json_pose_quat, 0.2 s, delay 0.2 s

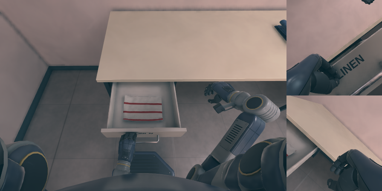R 404 -311 903, 17 3 -98, 97 18 17, 18, tips 15 30 124, 21 63 125, 4 63 125, -13 64 122, -28 65 109. L 255 48 737, 70 -12 -71, -70 12 -71, 0, tips 15 -43 123, 22 -53 126, 4 -49 125, -13 -51 122, -28 -53 109. Base. Head 0 60. Camera 97 -1 1450, 50 0 -87, 0 -100 0
{"right": {"position": [0.404, -0.311, 0.903], "rotation": [0.056, 0.638, 0.765, 0.066], "gripper": 0.018, "thumb": [0.015, 0.030, 0.124], "index": [0.021, 0.063, 0.125], "middle": [0.004, 0.063, 0.125], "ring": [-0.013, 0.064, 0.122], "little": [-0.028, 0.065, 0.109]}, "left": {"position": [0.255, 0.048, 0.737], "rotation": [0.247, -0.595, 0.707, -0.293], "gripper": 0.000, "thumb": [0.015, -0.043, 0.123], "index": [0.022, -0.053, 0.126], "middle": [0.004, -0.049, 0.125], "ring": [-0.013, -0.051, 0.122], "little": [-0.028, -0.053, 0.109]}, "base": [0.000, 0.000, 0.000], "head": [0.001, 1.048]}

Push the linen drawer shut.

{"right": {"gripper": 0.019, "thumb": [0.015, 0.029, 0.125], "index": [0.021, 0.064, 0.125]}, "left": {"position": [0.278, 0.049, 0.737], "thumb": [0.015, -0.046, 0.123], "index": [0.021, -0.051, 0.125], "middle": [0.005, -0.050, 0.125]}}
